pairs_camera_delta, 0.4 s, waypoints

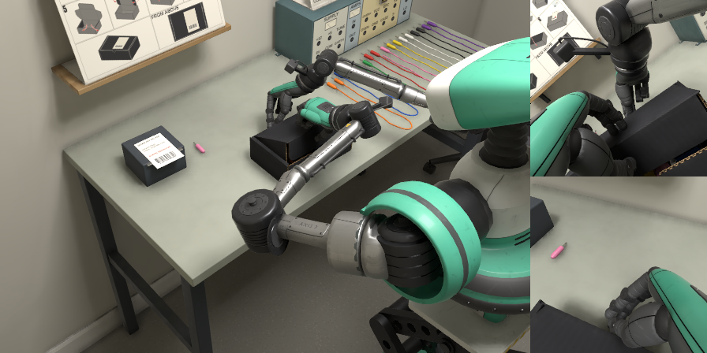R 23 -138 1550, -25 93 26, -67 -36 65, 0, tips 15 42 123, 24 50 126, 7 50 125, -10 41 60, -21 41 55. L 115 -119 1433, -25 46 85, 58 78 -25, 35, tips 15 -19 124, 24 -69 125, 6 -70 125, -10 -41 65, -21 -40 58. Base. Camera 1862, 0 -73 -68

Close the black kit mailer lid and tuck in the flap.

R: position x=+0 y=+1 z=+1 rotation rx=+0.0 ry=+0.0 rz=+0.0 thumb thumb_x=+0 thumb_y=+2 thumb_z=-1 index index_x=-1 index_y=-2 index_z=-1 middle middle_x=+0 middle_y=-2 middle_z=-1 ring ring_x=+0 ring_y=-1 ring_z=+0 little little_x=+0 little_y=+0 little_z=+0 | L: position x=+9 y=+33 z=+12 rotation rx=-2.3 ry=+1.2 rz=-1.3 grip=+21 thumb thumb_x=+0 thumb_y=+7 thumb_z=+0 index index_x=+0 index_y=-12 index_z=+0 middle middle_x=+0 middle_y=-14 middle_z=+1 ring ring_x=+0 ring_y=+0 ring_z=+0 little little_x=+0 little_y=+0 little_z=+0 | base forward=+0 left=+0 turn_left=+0.0
